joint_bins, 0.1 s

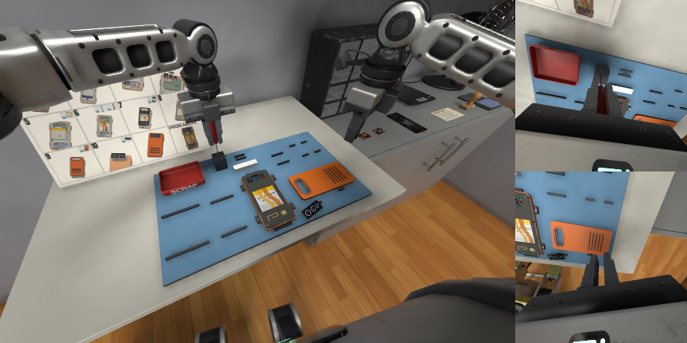R joints 81 67 -67 108 91 -105 9, 408 -328 140, 0 0 -100, 50 -86 0, 11. L joints 99 3 -99 62 102 -86 -113, 517 -13 109, 0 0 -100, 16 -99 0, 12. Torso joints 382. Base. Head -15 47. Camera 117 -20 404, 65 -17 -74, -26 -97 0

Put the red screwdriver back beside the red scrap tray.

128 128 128 128 128 128 128 25 127 128 128 128 128 128 128 0 128 128 128 128 128 128
